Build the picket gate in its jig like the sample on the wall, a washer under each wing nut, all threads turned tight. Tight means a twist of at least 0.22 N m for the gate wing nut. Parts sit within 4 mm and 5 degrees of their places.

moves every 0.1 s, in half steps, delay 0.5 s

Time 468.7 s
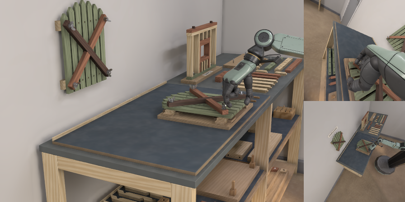C517 R577624630500600500409500457037t520516641i520592642m508553589r487548579e682570612

R507498544500484500500
R521500534500484500500i499499500
R532502521500482500500i499497500
R534500504500482500500i499496500
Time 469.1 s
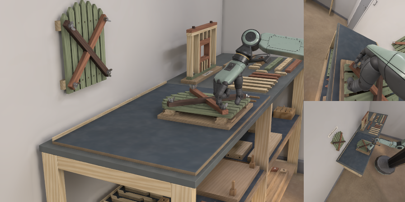C517 R569624632500600500417500444039t520516640i521595642m508553589r487548579e671569617

R530500488500482500500i500495500
R518500473500482498500i500495500
R503502464500482498500i500495500
R485502465500480498500
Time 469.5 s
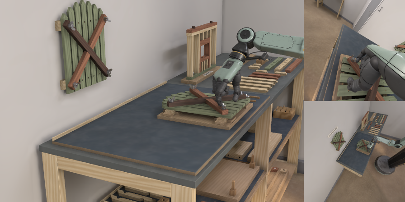C517 R571624640500600500425500434042t520516641i519601642m508553589r487548579e666567622

R470502472500480500500i500501500
R460502487502482500500i499503500
R453502503502482500500i499504500
R458498521500482500500i499505500
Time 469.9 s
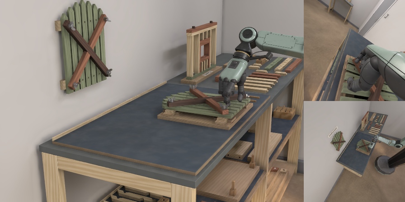C517 R576624639499600500433499426039t520516641i519596642m508553589r487548579e668567622

R467498535500482500500
R484498543500484500500
R500498543500484500500
R517500535500484500500i500498500
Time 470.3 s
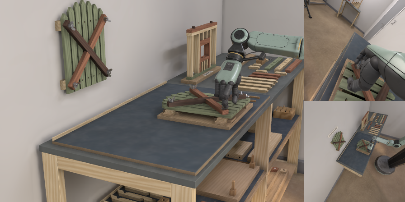C517 R570624633500600500446500416038t520516640i520593642m508553589r487548579e661565623

R528500522500482500500
R532500504500482500500i501496500
R530500488500482500500i501495500
R520502474500482498500
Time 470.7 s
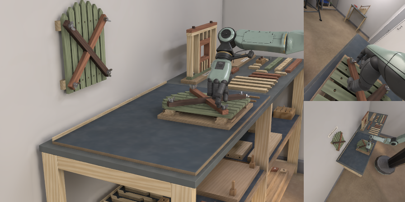C517 R565624640500600500458500409041t520516640i519600642m508553589r487548579e649559630

R509504463501480498500i500498500
R490502461502480500500
R473502466500482500500i500502501
R460502479500482500500i500503501
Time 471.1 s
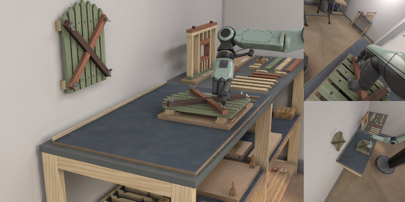C517 R570624643499600500470499404041t520516641i519599642m508553589r487548579e648558633

R453502495500482500500i500504501
R456500513500482500500i499504500
R461498526500482500500i499503500
R478498534500484500500
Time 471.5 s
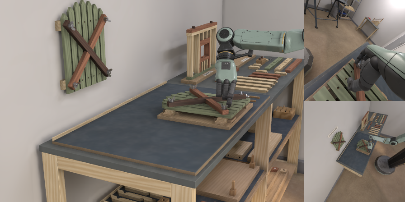C517 R570624637499600500484500401038t520516641i520593641m508553589r487548579e648558630

R494498541500484502500
R511498536502484501500i499497499
R523498525502484500500i500495499
R519500512500488500500i500494499
